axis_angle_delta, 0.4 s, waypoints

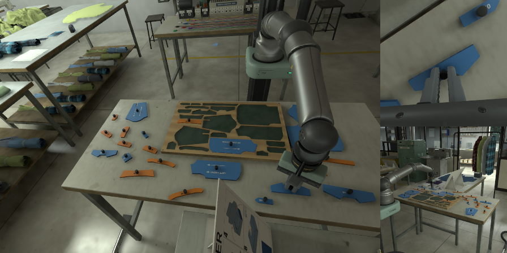R 776 12 23, 6 -3 -100, -43 -90 0, 11. Base. Camera 1103 -180 616, -68 -21 -71, -18 98 -12

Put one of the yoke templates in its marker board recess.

position: -0.3 -0.3 1.4; gripper: 0.0
base: 0.0 0.0 0.0
